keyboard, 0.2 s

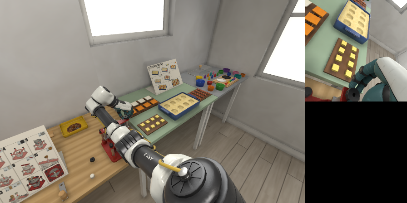R -164 529 620, -1 100 1, 87 0 49, 19, tips 15 27 124, 23 61 125, 6 61 125, -10 41 58, -21 40 53. Base. Camera 746, 0 56 83, 100 0 0

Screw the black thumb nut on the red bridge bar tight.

> s1 e5 x14 thumb -2 -11 2 index 1 6 2 middle 0 6 2 ring 0 -1 1 little 0 -1 1
